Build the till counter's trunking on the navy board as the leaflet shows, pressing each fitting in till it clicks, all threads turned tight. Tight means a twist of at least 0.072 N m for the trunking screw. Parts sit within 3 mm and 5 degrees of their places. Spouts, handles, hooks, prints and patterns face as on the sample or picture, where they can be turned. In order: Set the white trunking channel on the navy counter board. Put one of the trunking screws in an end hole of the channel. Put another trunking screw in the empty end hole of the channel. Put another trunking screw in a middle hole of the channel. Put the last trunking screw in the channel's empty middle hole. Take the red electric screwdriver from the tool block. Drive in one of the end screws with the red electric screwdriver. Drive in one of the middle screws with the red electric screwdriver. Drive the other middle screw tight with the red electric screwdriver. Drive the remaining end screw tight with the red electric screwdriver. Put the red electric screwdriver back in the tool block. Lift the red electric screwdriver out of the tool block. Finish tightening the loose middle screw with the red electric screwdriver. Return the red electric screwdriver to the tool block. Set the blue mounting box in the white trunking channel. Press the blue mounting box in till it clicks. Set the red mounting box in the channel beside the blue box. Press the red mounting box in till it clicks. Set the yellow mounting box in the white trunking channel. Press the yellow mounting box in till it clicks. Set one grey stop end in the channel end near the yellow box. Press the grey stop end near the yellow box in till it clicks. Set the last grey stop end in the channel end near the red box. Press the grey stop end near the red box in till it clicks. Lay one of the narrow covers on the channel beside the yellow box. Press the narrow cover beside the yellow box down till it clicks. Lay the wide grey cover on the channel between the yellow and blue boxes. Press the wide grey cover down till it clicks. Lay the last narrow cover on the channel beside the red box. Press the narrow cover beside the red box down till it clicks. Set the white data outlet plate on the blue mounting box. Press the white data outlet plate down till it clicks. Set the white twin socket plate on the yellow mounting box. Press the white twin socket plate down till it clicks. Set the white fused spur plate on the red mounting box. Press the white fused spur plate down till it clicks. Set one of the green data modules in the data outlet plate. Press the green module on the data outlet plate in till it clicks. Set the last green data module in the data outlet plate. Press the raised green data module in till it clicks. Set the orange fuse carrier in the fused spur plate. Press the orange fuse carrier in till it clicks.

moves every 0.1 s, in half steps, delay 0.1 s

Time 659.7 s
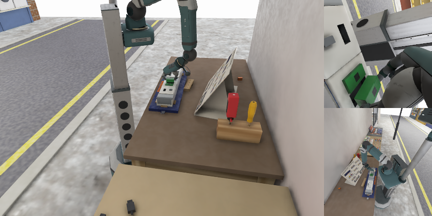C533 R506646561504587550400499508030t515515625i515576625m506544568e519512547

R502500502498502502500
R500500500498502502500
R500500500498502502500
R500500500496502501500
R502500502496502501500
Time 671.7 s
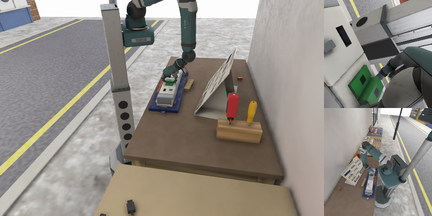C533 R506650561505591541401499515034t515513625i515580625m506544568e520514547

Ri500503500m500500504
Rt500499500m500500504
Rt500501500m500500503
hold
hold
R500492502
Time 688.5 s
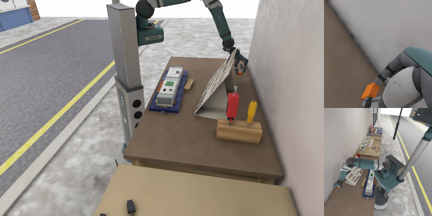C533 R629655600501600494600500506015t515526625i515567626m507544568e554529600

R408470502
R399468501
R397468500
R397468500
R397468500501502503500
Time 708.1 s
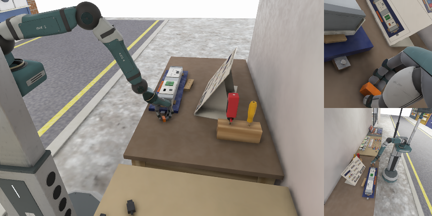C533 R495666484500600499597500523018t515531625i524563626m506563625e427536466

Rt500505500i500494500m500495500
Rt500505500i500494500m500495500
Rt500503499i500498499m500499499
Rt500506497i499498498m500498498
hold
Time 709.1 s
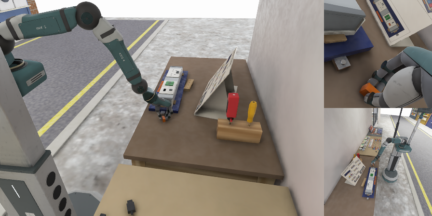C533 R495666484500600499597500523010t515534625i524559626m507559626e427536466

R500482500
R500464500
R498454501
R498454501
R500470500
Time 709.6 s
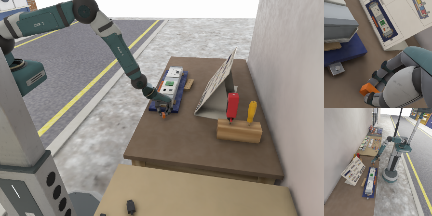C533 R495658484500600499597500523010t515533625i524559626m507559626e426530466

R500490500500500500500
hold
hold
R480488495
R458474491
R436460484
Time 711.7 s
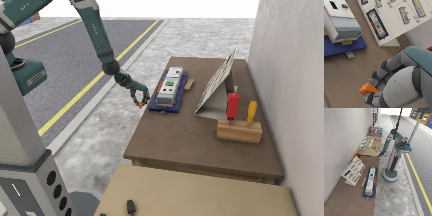C533 R467639478500600498598501522010t515533625i524559626m507559626e414502464

B534499483
B542499479
B548499477
R500500500 B554499474
B560498470
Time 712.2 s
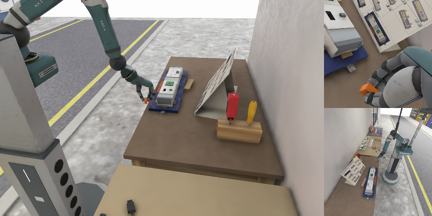C533 R474639490500600498599501515010t515533625i524559626m507559626e419502478

B564498468
B568498467
B570498466
B571498465
B571498465
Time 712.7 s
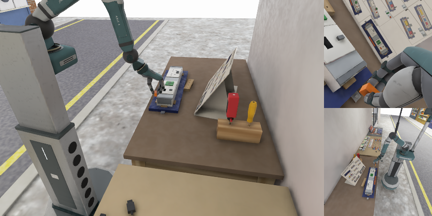C533 R487639508499600498600501502010t515533625i524559626m507559626e431502502

R502500499 B570498465
B567498466
B565498467
B560498470
B554498473
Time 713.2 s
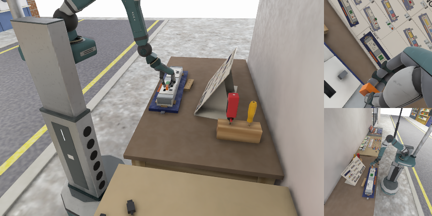C533 R503639525499600498599501489010t515533625i524559626m507559626e447502526

B548499477
B542499480
B535499483
R498500501 B526499487
B517499493
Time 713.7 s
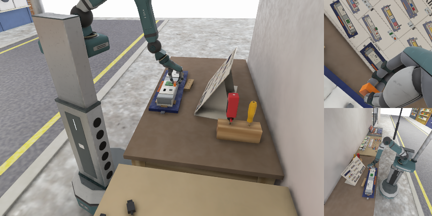C533 R514639534499600498598501481010t515533625i524559626m507559626e459502541

B509499496
hold
hold
R497500500 B500500500
R480508501
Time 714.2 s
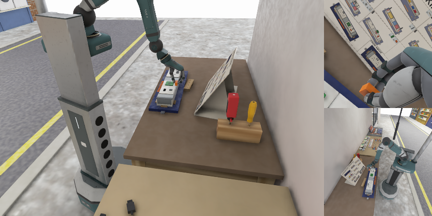C533 R515639536499600498598501481010t515533625i524559626m507559626e461502545

R460516505
R440522505500502500500
R431524504500502503500
R439522504
R454516504
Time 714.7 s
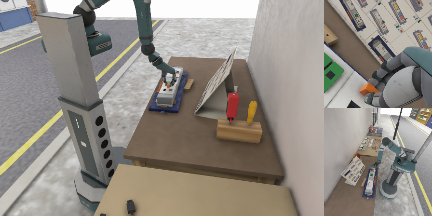C533 R502644537498600498598502480010t515533625i524559626m507559626e462503544

R474510503
hold
R499500498
hold
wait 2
R501502502t502507498i500497499m499496498
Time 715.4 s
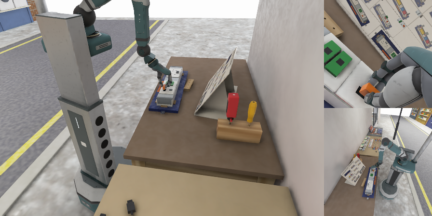C533 R497646537497600498598502479010t515533625i524559626m507559626e463505543

R501506502
R501508502
R501510502500498500500
R501510502
R502510499
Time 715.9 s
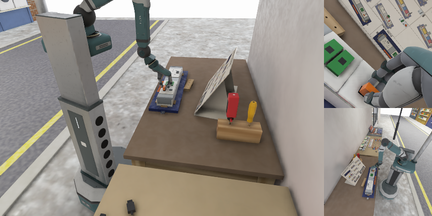C533 R498648538497600498598502480010t516534625i524559626m506558625e464507543

R502508499
R500508500500500500500
R500508500
hold
hold
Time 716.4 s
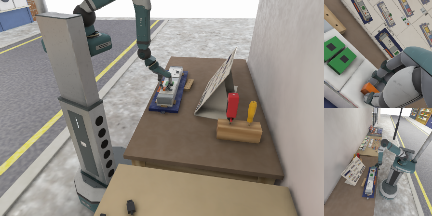C533 R498650538497600498598502480010t516533625i524559626m506558625e465508542

hold
R496500501
R494500502
hold
hold
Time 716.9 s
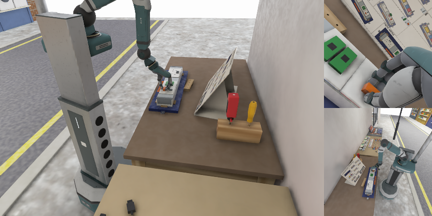C533 R497650538497600497598502480010t516534625i524559626m506559625e465508542

R496502498
hold
R496502498
Rt500506498
hold
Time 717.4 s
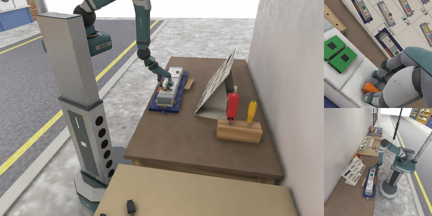C533 R497650538498600497598502480010t516534624i524559626m506559625e465509542

hold
Rt500503499i500498499m500498499
Rt501500500i500499500m500499500
Rt500498500i500502500m500502500
R497500500t500496500i500504500m500504500
Rt500494500i500507500m500506500
Rt500496500i499506499m500505499
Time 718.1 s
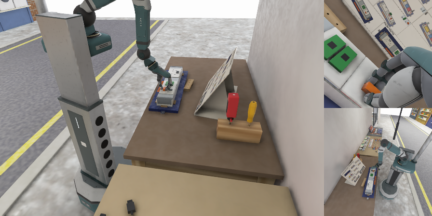C533 R497650538497600497598502480015t516532624i525562626m506562626e465509542

Ri499502500m500503500
Rt499499500
Ri500499500m500499500
Rm500499500
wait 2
R500486500
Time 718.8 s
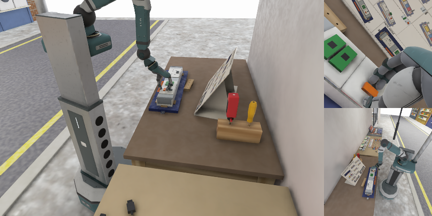C533 R497650538497600497598502480023t515528624i524566625m506566625e465509542

R500474500
R502480499499502493500
R504492499498502488500
R506498498497502484500
R509498498498502481500
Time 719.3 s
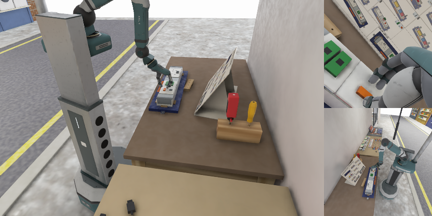C533 R498646537503600497598496479023t515528624i524566625m506566625e464506542

R506498498498502481500
R506498498498502481500
R507498496498502481500
R509498498498502481500
R507498499498502481500
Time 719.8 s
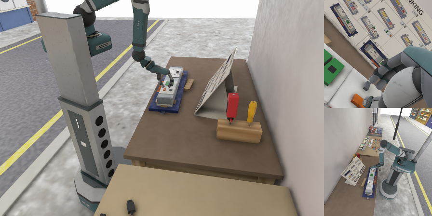C533 R500645536520598494595479477023t515528624i524566625m506566625e466511541

R506500498498502481500
R506506498499502486500
R504510499498502491500
R500514500499500496500
R500514500
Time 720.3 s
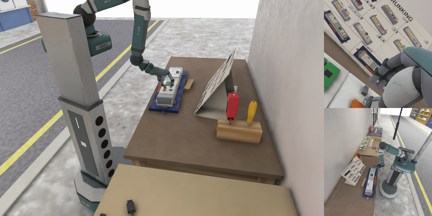C533 R502647536532594492591467476023t515528624i524566625m506566625e469518541

R500514500
R500518500
R503520500
R504522499t500496501
R506522498t501494502
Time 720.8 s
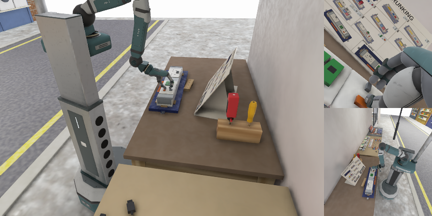C533 R501648536532594492591467476019t514532623i524566625m506566625e470521540

Rt501492503
R510520497t501491503
Rt501489503
R510516497t502481503i500506500m500507500
R509498498t502465502i500518500m500519500
R506472498t503461500i500518500m500518500
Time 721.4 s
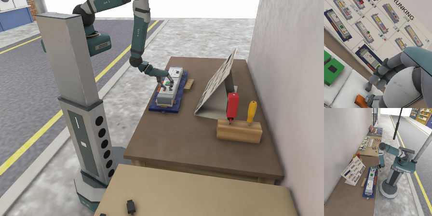C533 R501648536532594492591467476021t514532623i524567625m506567625e470521540

R500436500t503461498
R497408500t501483498
R497404500t499507500
R499418498t499515501
R502440499t498513501
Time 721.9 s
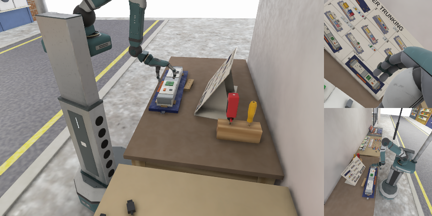C533 R502631536532594492591467476075t517495624i524585625m506585625e461503543

R500458500
R500476500
hold
hold
hold
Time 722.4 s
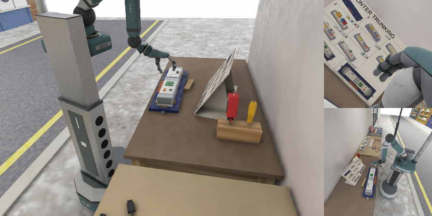C533 R502621536532594492591467476062t515508625i524585625m506585625e454493545

hold
hold
hold
hold
hold
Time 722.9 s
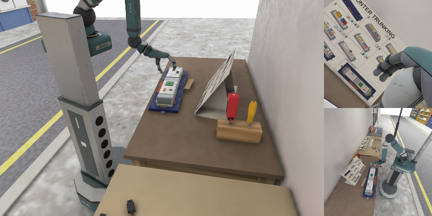C533 R502621536532594492591467476062t515508625i524585625m506585625e454493544

hold
hold
hold
hold
hold
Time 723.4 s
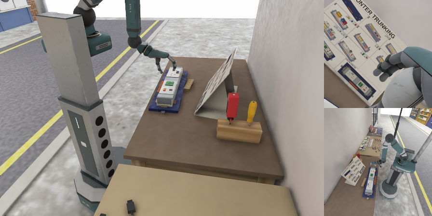C533 R502621536532594492591467476062t515508625i524585625m506585625e454493544

done
